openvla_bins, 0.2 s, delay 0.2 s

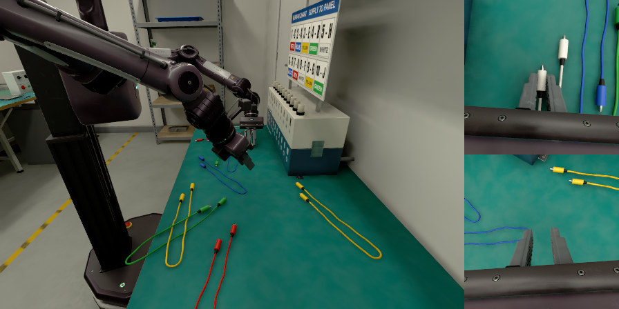R 38 23 619, 47 56 68, 61 36 -71, 24. L 91 -53 1038, 0 99 -13, -100 0 4, 12. Base. Camera 449, -2 -89 -46

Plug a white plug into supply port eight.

128 128 128 128 128 128 56 128 125 126 128 128 128 0 128 128 128
